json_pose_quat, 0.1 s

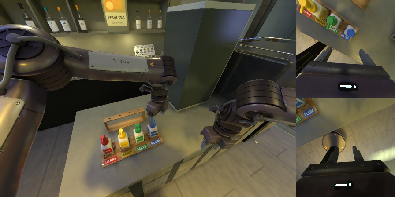R 340 -263 222, 0 0 -100, 9 -100 0, 44. L 477 -48 250, 0 0 -100, 76 -65 0, 90. Base. Camera 141 -3 647, 78 0 -63, 0 -100 0
{"right": {"position": [0.340, -0.263, 0.222], "rotation": [0.001, -0.999, -0.043, 0.000], "gripper": 0.044}, "left": {"position": [0.477, -0.048, 0.250], "rotation": [0.000, 0.909, 0.417, 0.000], "gripper": 0.090}, "base": [0.000, 0.000, 0.000]}

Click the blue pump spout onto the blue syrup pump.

{"right": {"position": [0.340, -0.263, 0.221], "rotation": [0.000, -0.999, -0.043, 0.000]}, "left": {"position": [0.451, -0.059, 0.261]}}
